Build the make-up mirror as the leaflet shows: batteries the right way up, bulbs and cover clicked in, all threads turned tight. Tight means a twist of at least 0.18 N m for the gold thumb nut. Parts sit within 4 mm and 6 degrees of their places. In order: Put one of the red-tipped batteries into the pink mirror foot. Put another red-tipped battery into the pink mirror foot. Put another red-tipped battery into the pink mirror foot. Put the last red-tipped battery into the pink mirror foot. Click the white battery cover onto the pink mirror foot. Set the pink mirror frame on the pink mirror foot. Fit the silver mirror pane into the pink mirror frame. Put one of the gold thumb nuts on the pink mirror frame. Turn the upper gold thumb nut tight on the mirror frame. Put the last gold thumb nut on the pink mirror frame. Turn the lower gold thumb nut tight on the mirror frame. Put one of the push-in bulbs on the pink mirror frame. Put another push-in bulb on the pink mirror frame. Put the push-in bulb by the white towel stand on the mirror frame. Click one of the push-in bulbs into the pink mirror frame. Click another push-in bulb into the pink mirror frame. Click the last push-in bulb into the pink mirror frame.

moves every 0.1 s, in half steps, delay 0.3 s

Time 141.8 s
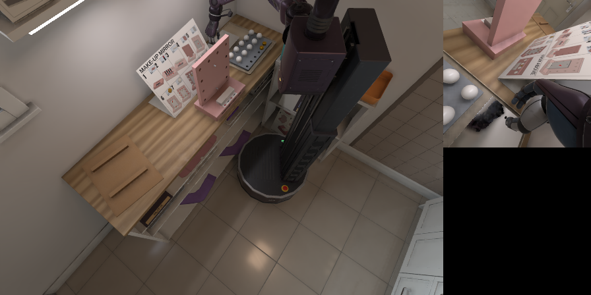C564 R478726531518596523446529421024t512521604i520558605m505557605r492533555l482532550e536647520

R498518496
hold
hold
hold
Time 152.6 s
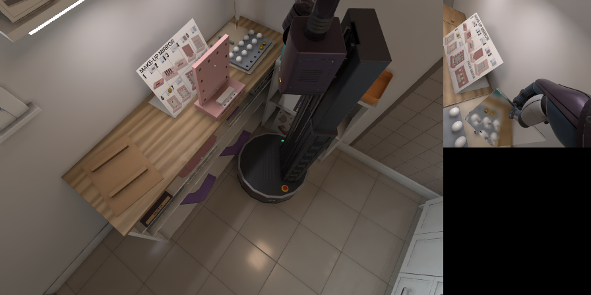C564 R508663546500600500400500509000t512533604i518545604m505544604r491536547l482535543e587644521

B499514485
B498523477
B498531469
B498538461
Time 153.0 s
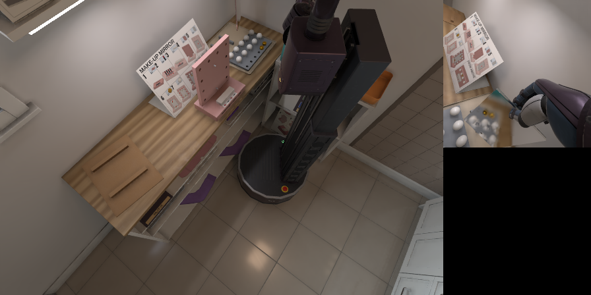C564 R510663546500600500401500511000t512533603i518545604m505544604r491536547l482535543e589644518

B498543455
B497550449
B497555443
B497560438
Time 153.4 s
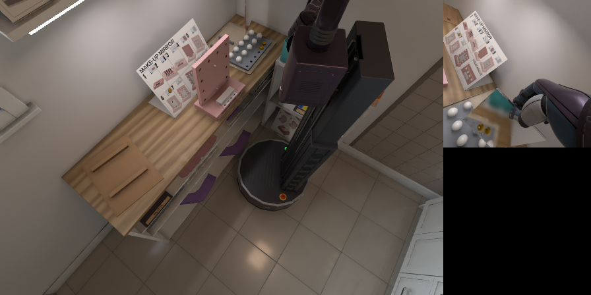C564 R526663536500600500402500522000t512533603i518545604m505544604r491536547l482535543e601644500

B497564434
B498568430
B498569429
B498572427
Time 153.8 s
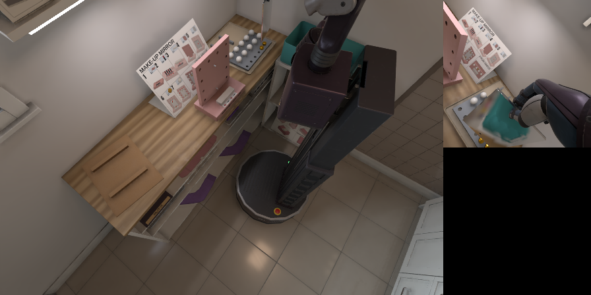C564 R549663517500600500408500540000t512533603i518545604m505544604r491536547l482535543e616644468

B498572427
B498572426
B497570428
B497568430
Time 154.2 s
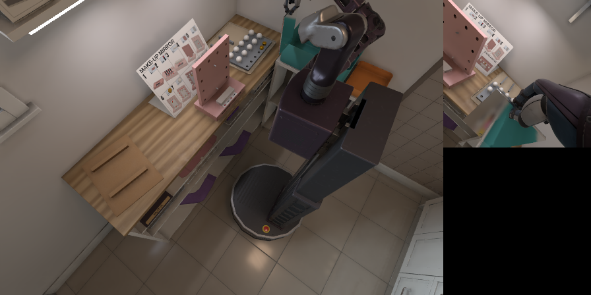C564 R571663490500600500419500559000t512533603i518545604m505544604r491536547l482535543e626644427

B498565433
B498561438
B498556443
B498550448
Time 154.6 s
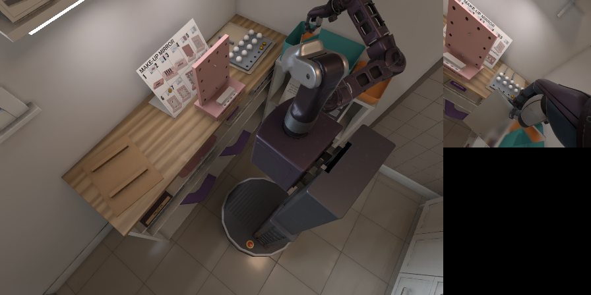C564 R588663455500600500435499576000t512533603i518545604m505544604r491536547l482535543e627644386

R498500502 B497544453
B497539460
B498532468
B498524475
